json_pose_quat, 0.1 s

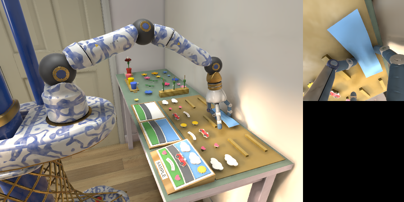R 690 -38 7, 12 -16 -98, 49 -85 20, 99, tips 0 1 141, 51 29 147, -97 56 127. Base. Camera 191 -660 470, 25 86 -44, 96 -29 -3
{"arm": {"position": [0.690, -0.038, 0.007], "rotation": [0.094, 0.960, 0.260, 0.040], "gripper": 0.099, "thumb": [0.000, 0.001, 0.141], "index": [0.051, 0.029, 0.147], "middle": [-0.097, 0.056, 0.127]}, "base": [0.000, 0.000, 0.000]}

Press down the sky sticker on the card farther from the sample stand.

{"arm": {"position": [0.690, -0.038, 0.011], "gripper": 0.098, "index": [0.050, 0.029, 0.147]}}
